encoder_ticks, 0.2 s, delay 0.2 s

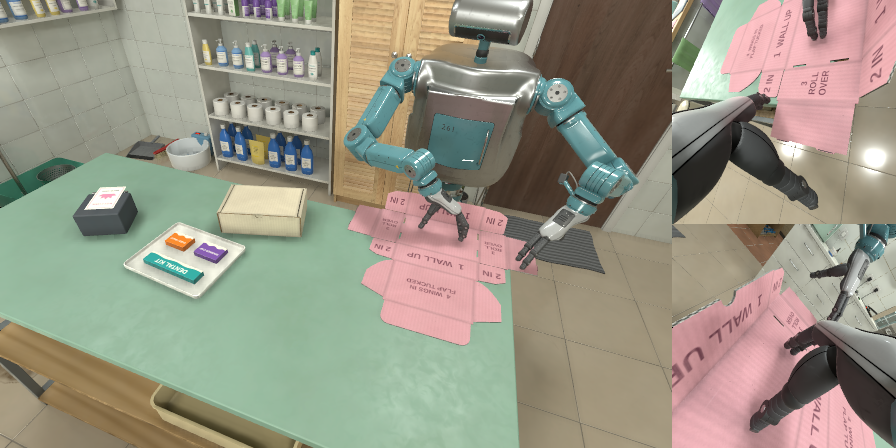R joints 67 15 -59 87 70 -72 -36, 515 27 805, 9 0 -100, -2 100 0, 96, tips 15 -12 123, 21 106 124, 4 106 126. L joints 46 49 -24 106 63 -93 -6, 500 306 827, -22 16 -96, -77 58 28, 96, tips 15 13 123, 27 -143 97, 4 -153 101. Torso joints 208. Base. Camera 1382 25 1465, -73 -28 -63, -38 92 3
2812,2220,1376,3042,2847,1232,1640,96,15,-12,123,21,106,124,4,106,126,2572,2601,1778,3259,2760,995,1981,96,15,13,123,27,-143,97,4,-153,101,208,0,0,2048

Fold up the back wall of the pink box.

2759,2273,1397,3159,2732,1241,1920,96,15,-12,123,21,105,124,4,107,126,2582,2589,1841,3106,2903,1098,1691,96,15,13,123,27,-143,97,5,-154,101,208,0,0,2048
